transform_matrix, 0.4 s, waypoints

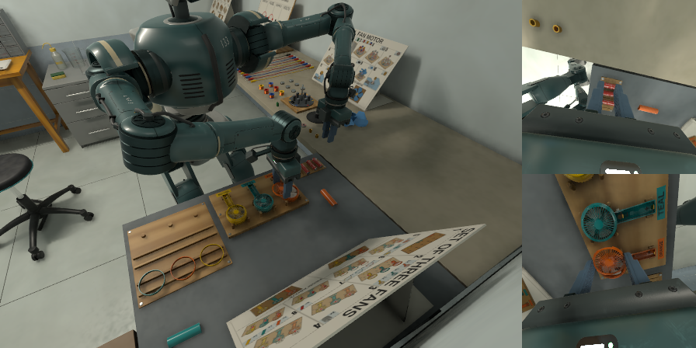R 398 18 61, 0 1 -100, -95 31 0, 54. L 361 284 91, 0 -1 -100, 97 -25 0, 19. Base. Camera 730 -356 592, -54 48 -69, 67 74 -2
right matrix: -0.309 -0.951 -0.002 0.398 -0.951 0.309 0.006 0.018 -0.005 0.004 -1.000 0.061; gripper: 0.054
left matrix: 0.254 0.967 -0.004 0.361 0.967 -0.254 -0.008 0.284 -0.009 -0.002 -1.000 0.091; gripper: 0.019
base: 0.000 0.000 0.000

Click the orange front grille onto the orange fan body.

right matrix: -0.309 -0.951 0.002 0.405 -0.951 0.309 0.011 0.045 -0.011 0.002 -1.000 0.055; gripper: 0.048
left matrix: 0.254 0.967 -0.004 0.361 0.967 -0.254 -0.009 0.284 -0.010 -0.002 -1.000 0.091
